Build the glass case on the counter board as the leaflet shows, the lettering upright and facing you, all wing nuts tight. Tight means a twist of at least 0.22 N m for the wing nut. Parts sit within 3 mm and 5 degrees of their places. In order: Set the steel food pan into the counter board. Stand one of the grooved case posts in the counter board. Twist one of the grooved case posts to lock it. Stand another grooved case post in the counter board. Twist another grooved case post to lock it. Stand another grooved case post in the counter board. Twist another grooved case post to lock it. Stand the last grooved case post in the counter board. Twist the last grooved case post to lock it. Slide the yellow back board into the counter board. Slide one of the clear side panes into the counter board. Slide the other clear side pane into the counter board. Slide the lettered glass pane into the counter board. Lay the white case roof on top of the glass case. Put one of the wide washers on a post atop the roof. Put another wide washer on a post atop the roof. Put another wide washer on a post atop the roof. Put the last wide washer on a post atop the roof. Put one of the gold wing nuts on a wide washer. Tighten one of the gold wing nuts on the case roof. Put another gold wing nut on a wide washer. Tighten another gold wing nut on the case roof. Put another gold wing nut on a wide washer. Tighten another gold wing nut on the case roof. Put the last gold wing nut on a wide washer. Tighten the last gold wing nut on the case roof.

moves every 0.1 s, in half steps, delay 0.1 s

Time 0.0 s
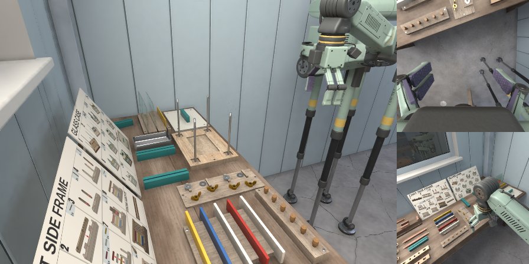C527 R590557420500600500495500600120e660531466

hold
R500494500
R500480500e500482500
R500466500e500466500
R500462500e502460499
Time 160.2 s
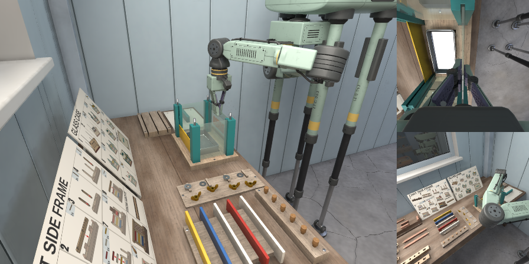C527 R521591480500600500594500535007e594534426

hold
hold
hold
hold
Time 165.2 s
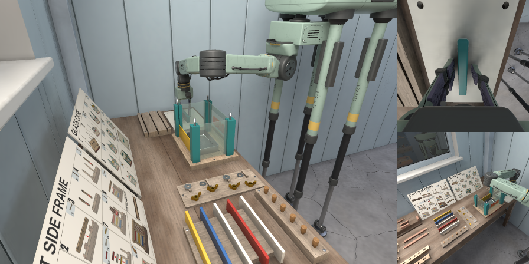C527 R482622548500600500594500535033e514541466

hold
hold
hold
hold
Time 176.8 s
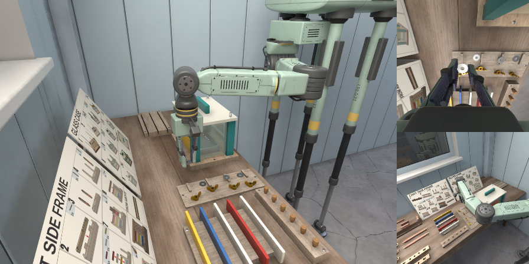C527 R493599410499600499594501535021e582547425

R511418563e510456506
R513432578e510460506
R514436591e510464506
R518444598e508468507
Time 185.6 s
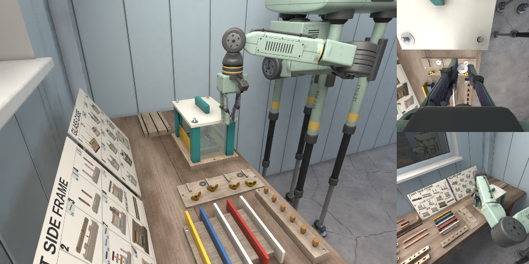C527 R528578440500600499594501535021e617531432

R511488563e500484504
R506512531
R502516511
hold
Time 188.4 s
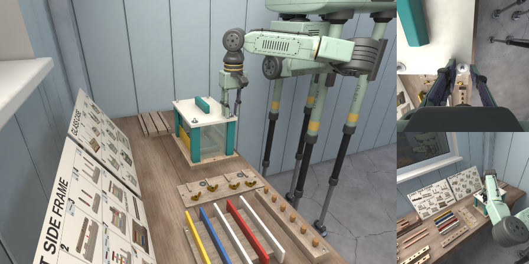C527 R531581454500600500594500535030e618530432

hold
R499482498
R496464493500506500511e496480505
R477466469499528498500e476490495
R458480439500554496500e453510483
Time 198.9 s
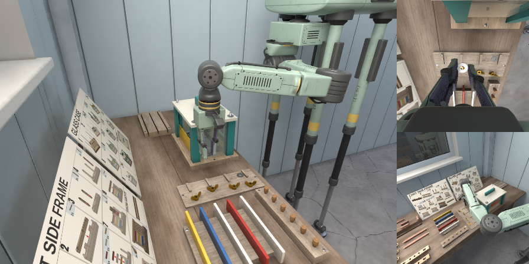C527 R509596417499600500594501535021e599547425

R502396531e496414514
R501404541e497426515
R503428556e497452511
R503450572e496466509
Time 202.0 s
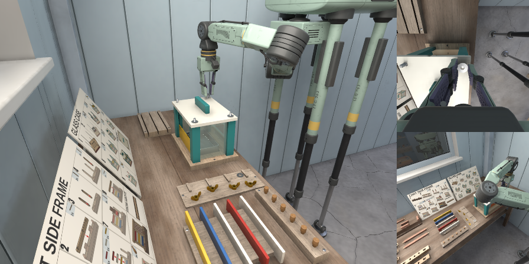C527 R512578505500600500594500535021e566523433

R500504500
hold
hold
hold
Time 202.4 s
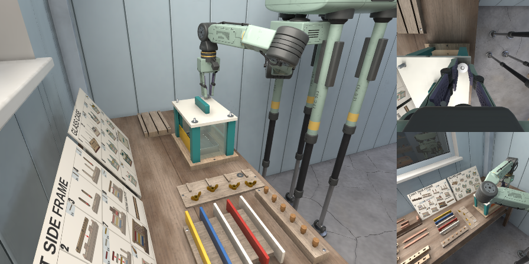C527 R512579505500600500594500535021e566523433

R499506498
R500510500
R500512500
R500510500
hold
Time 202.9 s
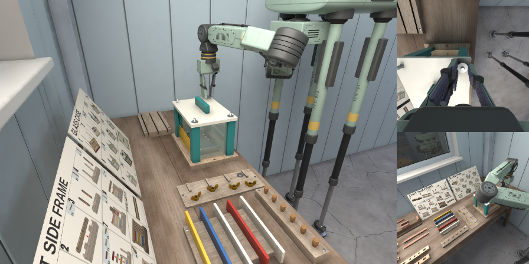C527 R512580505500600500594500535021e565524432

R500502500500500500514
R500500500500500500508
hold
hold
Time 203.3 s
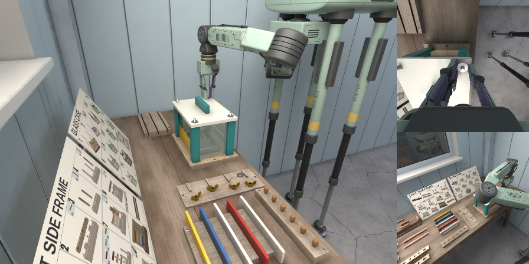C527 R512581505500600500594500535026e565524432

hold
hold
R501480497
R502458492500504500516e514484501
R511442463500518500500e537496492
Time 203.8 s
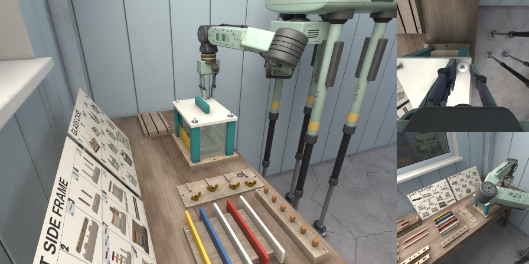C527 R512580505500600500594500535029e565524432

R519440433501532497500e556516481
R526454413500540496500e568532474
R529474407500544496500e582518482
R530490404500544496500e593504490
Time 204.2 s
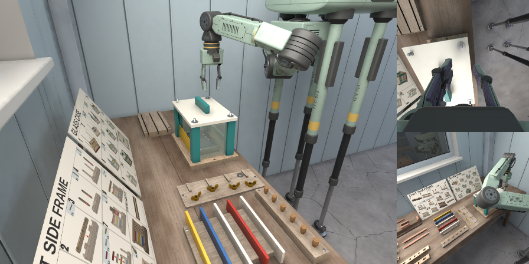C527 R515568494501600501599499516045e576526429

R529496400498544497500e593498497
R530500397498546497500e595490505
R533500393497548495500e593482513
R532500396497546495500e582480517
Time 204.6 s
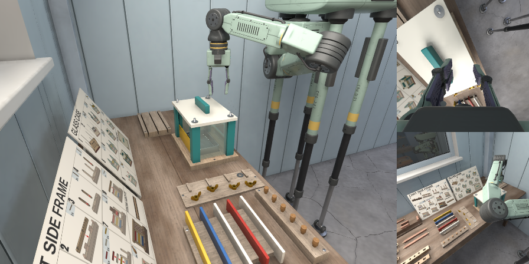C527 R522567473503600500599497483045e596526429

R532500396498546497500e571494514
R532504396496548498500e561500513
R531512399496548498500e554504513
R525530411496546498500e545502513
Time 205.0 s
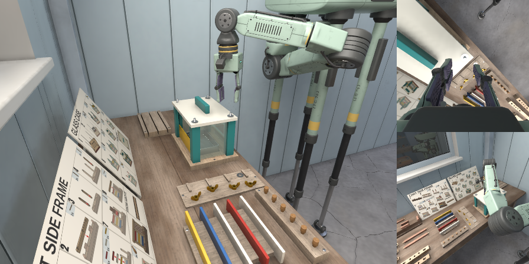C527 R529567451505600498587494452045e611525432

R520548428496542498500e537504511
R517562442496538498500e527522503
R513572455497534499500e520542495
R509584467497530499500e516552491
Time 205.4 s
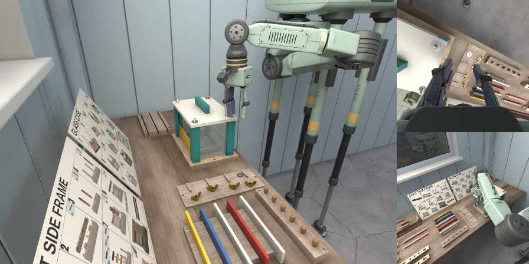C527 R534576435506600495568492428045e620527434

R507594473497530499500e514554492
R508602477496530500500e513554495
R507606480496528500500e511558496
R505604481497528499500e507556496
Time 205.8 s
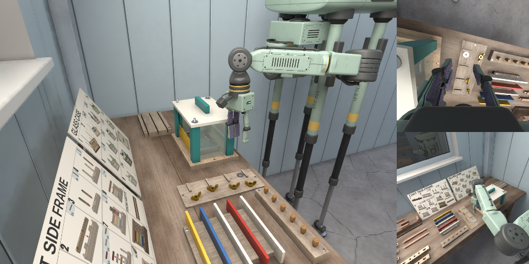C527 R536595428505600492551490414045e623538432

R503600482497526499500e508552498
R503584489498518501500e504538500
R502558496e503526501
R502530499e503514501
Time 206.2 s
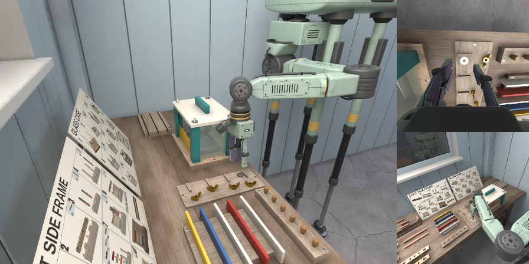C527 R537614425505599490536489407045e624549431

R500510500e503508501
hold
R500500500
hold
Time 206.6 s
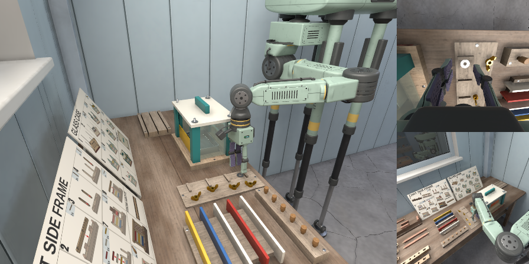C527 R537620425504599489535489407045e625551431

hold
hold
R500512500
R500522500
R500530500
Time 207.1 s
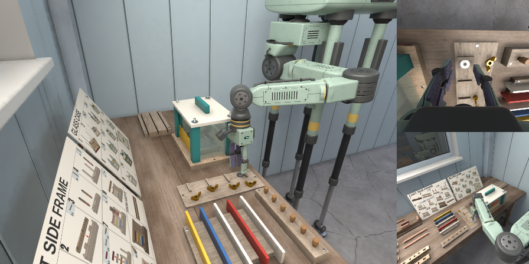C527 R537621425504599490535489407045e625551431

R500528500
R500522500
R500512500
R498504504
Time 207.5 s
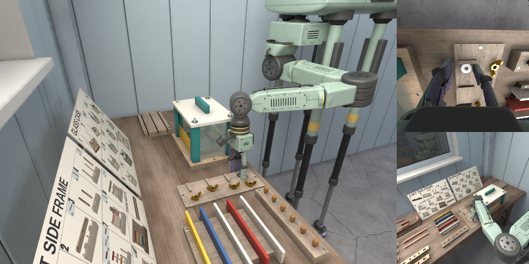C527 R537626425504599489535489407045e624555431

R497504506500500500492
R496502509
R495502512502502499485
R497502511
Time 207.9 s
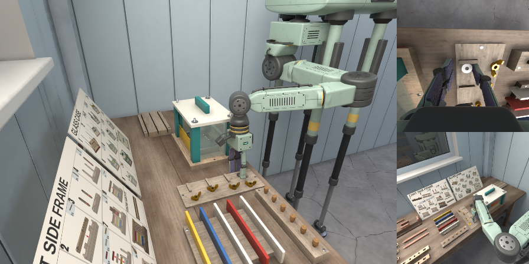C527 R536626425504599488535488407039e624554431

R497504511503500501490
R498506508
hold
R499508505
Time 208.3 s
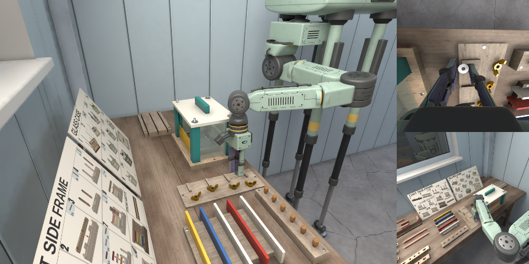C527 R536626427504599488535488407026e623554431

R499508505503502501495
hold
R499508505503500501500
hold
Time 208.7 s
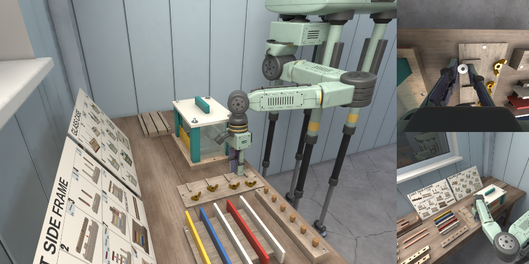C527 R536626427504599488534487407022e623554431

hold
R499506503
R499504503
hold
R499502503
hold
R500500500
R500498500
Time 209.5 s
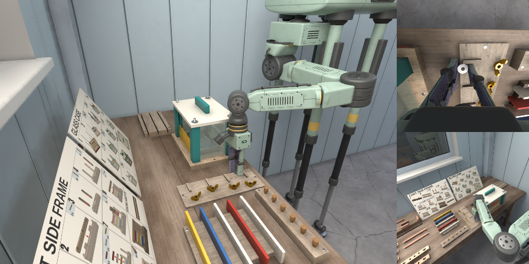C527 R536626427504599489534488407022e623554431

R500494500
R501488497
R501484495
R502488496
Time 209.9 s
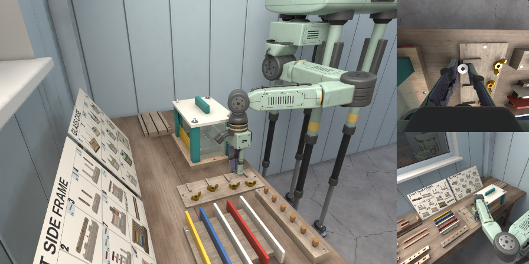C527 R536625427504599489535489407022e623554431

hold
hold
hold
hold
R501492497500490500500
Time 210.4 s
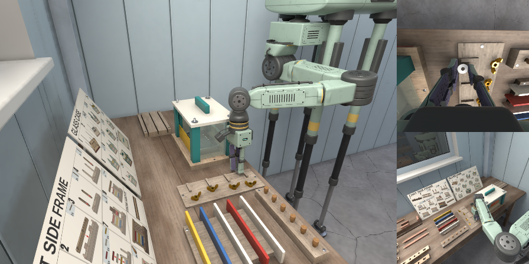C527 R536623427504599489535488407022e624553431

R502488496500476500500
R505488497500446500500
R508496498500418500500e494500497
R510498494500402500500e494502497
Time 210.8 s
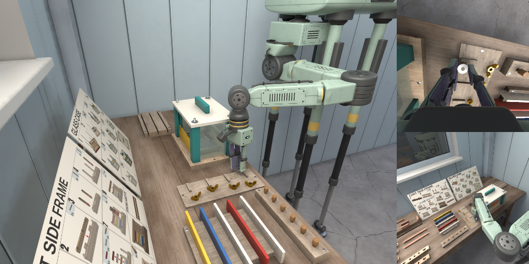C527 R537621426507599491559489420022e623553431

R512500493500398500500e495506499
R513500495500396500500e498512501
R511500496500398500500e504512502
R511500496500400500500e506512503
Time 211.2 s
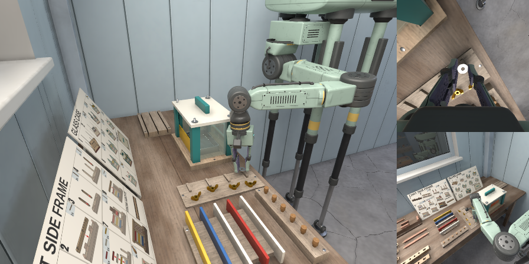C527 R539621425511599498597489481022e623554431

R509502495500410500500e506510503
R505508497500442500500
R501514497500474500500
R500514500
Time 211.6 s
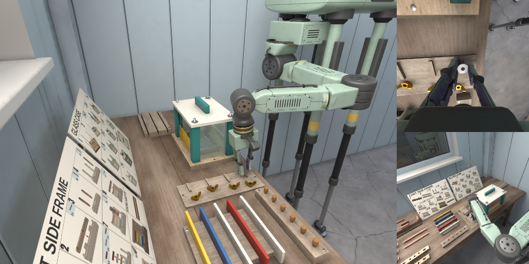C527 R541622424511599504594489533022e624557431

R500510500
R500506500
R500502500500500500509
hold
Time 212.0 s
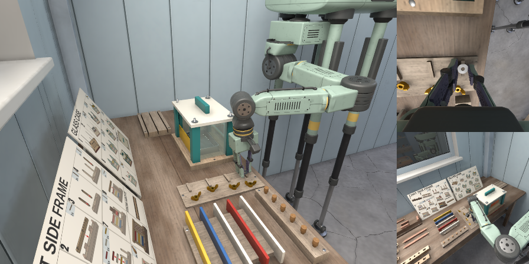C527 R541624424511599504593489534022e624558431

hold
hold
R500500500498500501500
R503500501495500512500
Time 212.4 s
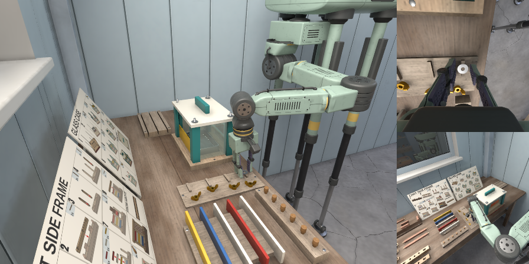C527 R541624424511599504593489534031e624558431

R503498501491500521500
R503498501494500517500
hold
hold
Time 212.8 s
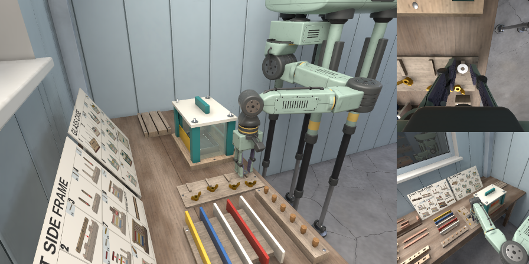C527 R541624424500600500594500535031e631560435

hold
hold
R501500497
R501500497500500500469
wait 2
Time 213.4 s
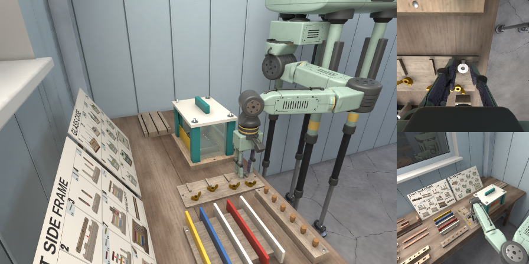C527 R541624424500600500594500535031e631560435

hold
hold
hold
hold
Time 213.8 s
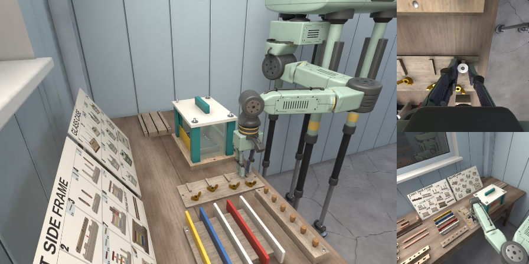C527 R541624424500600500594500535022e631560435

hold
hold
hold
R500476500
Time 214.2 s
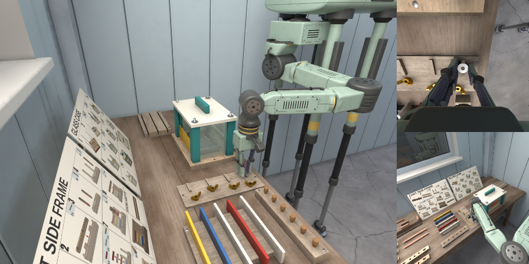C527 R541624424500600500594500535021e631560435

R498450501
R492418507e494454494
R487400514
R485390518
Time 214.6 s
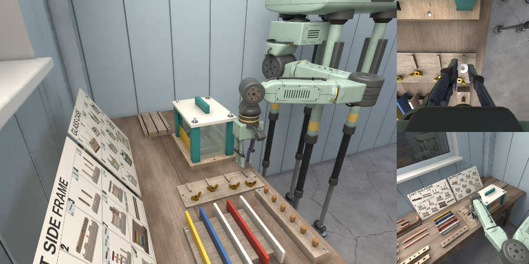C527 R540611425500600500594500535021e631556434

R483390519e477442492
R483388519e474436495
R482386520e478416501
R479394524e475408508
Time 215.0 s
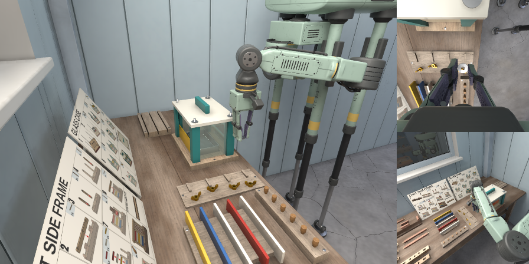C527 R537588429500600500594500535021e627543433

R471406530e469420506
R461426544e458444499
R451450554e448460493
R440472565e435466492
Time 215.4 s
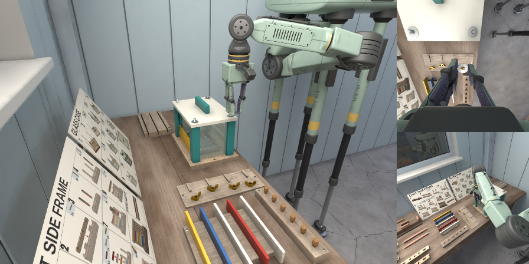C527 R531571435500600500594500535021e620527434

R434488573e425484486
R427496582e412492484
R425500585e409486491
R424500588e402478499
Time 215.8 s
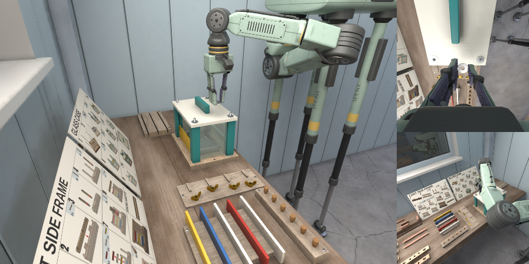C527 R516567452500600500594500535021e604522431

R425500585e405474507
R423500586e396490508
R424500584
R428504579
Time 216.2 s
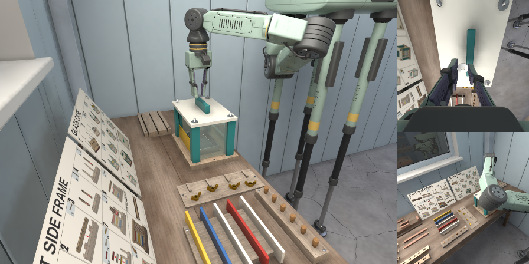C527 R502567468501600500594500535021e583517432

R434506573e402516515
R429516581e394526520
R425530585e394518532
R446540562e428510528
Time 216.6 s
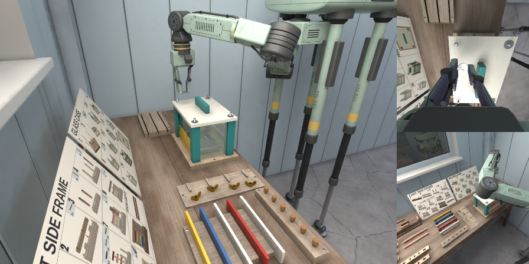C527 R484569487501600500594499535021e561520435

R471540533
R492524507
R498510501
hold
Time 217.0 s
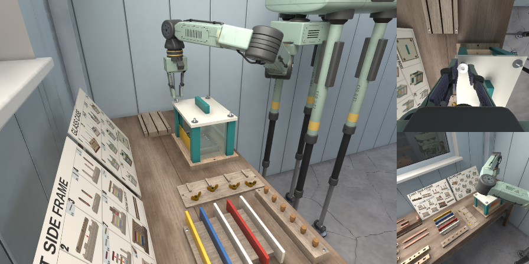C527 R479576493500600500594500535021e550522439

hold
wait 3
R501504497
R501510497
R500512500
